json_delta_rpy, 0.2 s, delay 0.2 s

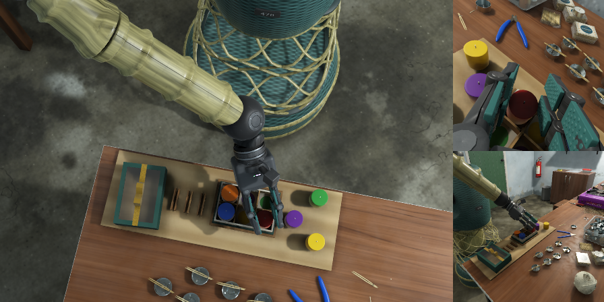R 671 63 87, 72 34 -61, 43 -90 0, 36. Camera 823 3 1236, -24 -4 -97, -16 99 0

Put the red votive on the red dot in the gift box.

{"arm": {"position": {"x": -0.3, "y": 0.7, "z": -2.8}, "grip": 0.28}}
